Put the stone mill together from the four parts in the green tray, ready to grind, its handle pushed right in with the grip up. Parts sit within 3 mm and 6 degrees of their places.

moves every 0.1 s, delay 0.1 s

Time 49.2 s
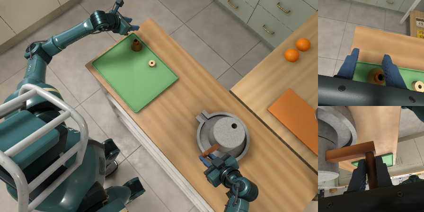C571 R543740282456571555422500438018e530704186 L471745432554571545564500423044e375729382

R504500500501493500500
R505500500500494500500
R506499500500495500500
R506500500501495499500
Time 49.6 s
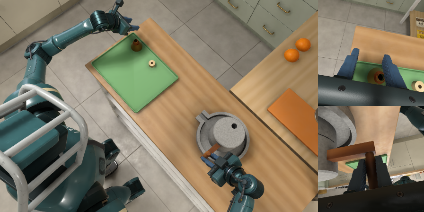C571 R544740281450570551428499431018e532705190 L471745432554571546564500423044e375729382

R507500500501495499500
R508500500500496499500
R507500501500497499500
R506500500500497499500
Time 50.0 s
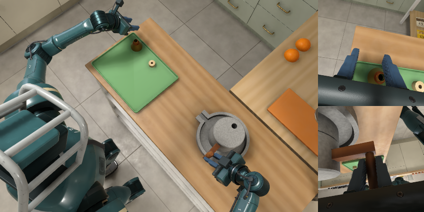C571 R547740282447570548433500426018e533705194 L471745432554571545564500423044e375729382

R505500501
R505500502
R505500503
R505499504e503497506
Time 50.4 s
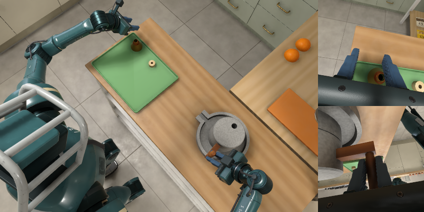C571 R549740283446570547435501424018e534706196 L471745432554571545564500423044e375729382

R505499504e502497504
R505500503e502498504
R504500503500501500500
R504500502
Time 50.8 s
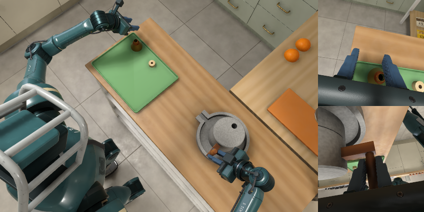C571 R550740284446570546435500424018e535705199 L471745432554571545564500423044e375730382

hold
hold
R501500500500500500500
hold
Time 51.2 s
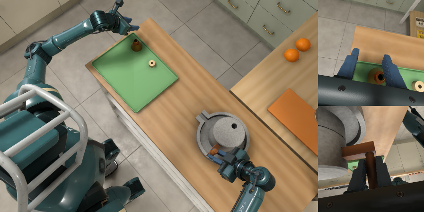C571 R550740284445570546435500424018e535705199 L471745432554571545564500423044e375730382

hold
hold
R500500500500500500500
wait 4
R500500500500500500518
hold
hold
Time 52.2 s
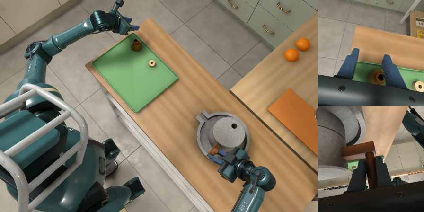C571 R550740284445570546436500424025e535705199 L471745432554571545564500423044e375730382

hold
hold
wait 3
R508491496500502499500 L499502492
R515481491 L499504484
